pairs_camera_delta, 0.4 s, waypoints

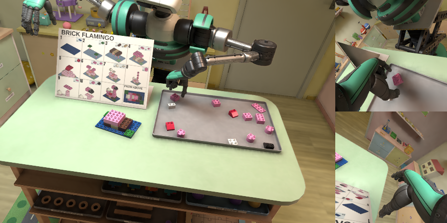R -482 -332 974, -7 77 63, -29 59 -75, 96, tips 15 -12 123, 21 106 124, 4 106 125, -13 107 122, -28 104 102. L 42 -94 1140, -7 77 63, 73 47 -50, 39, tips 15 -10 124, 15 -84 125, 6 -44 74, -10 -40 66, -21 -39 59. Base. Camera 1499, 7 -77 -63

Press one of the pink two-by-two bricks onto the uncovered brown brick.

R: position x=+0 y=+0 z=+0 rotation rx=+0.1 ry=+0.0 rz=+0.0 thumb thumb_x=+0 thumb_y=+0 thumb_z=+0 | L: position x=+73 y=+5 z=-10 rotation rx=+1.7 ry=-18.0 rz=-14.8 grip=-1 thumb thumb_x=+0 thumb_y=+0 thumb_z=+0 index index_x=+0 index_y=-1 index_z=+0 middle middle_x=+0 middle_y=+0 middle_z=+0 ring ring_x=+0 ring_y=+0 ring_z=+0 little little_x=+0 little_y=+0 little_z=-1
